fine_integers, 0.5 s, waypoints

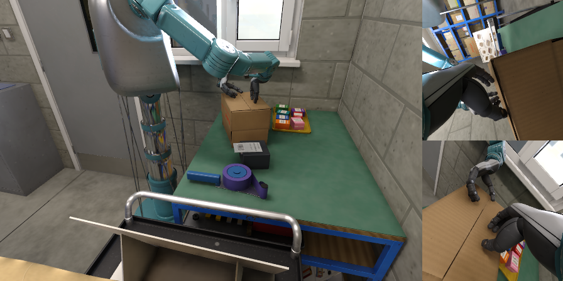R 466 -208 1028, -2 5 -100, 34 94 4, 30, tips 15 24 124, 21 69 126, 4 69 125. L 436 -87 1023, 54 -70 -46, 76 64 -8, 71, tips 12 -3 124, 20 -90 125, 4 -90 125. Base. Camera -120 -1125 1409, 31 81 -49, 93 -38 -3
46605,-20781,102838,-5345,-30684,-694,2977,1534,2438,12445,2150,6904,12583,433,6925,12540,43618,-8715,102349,8405,19346,-6134,7135,1242,-335,12398,2041,-8986,12515,400,-8953,12507,0,0,0

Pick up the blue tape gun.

45323,-20758,105326,-3070,-30880,-175,5091,1512,1370,12471,2150,7893,12582,433,7915,12539,43886,-8813,101840,8360,19439,-5928,5611,1897,-642,12426,2266,-8768,12542,397,-8957,12502,3,2,2
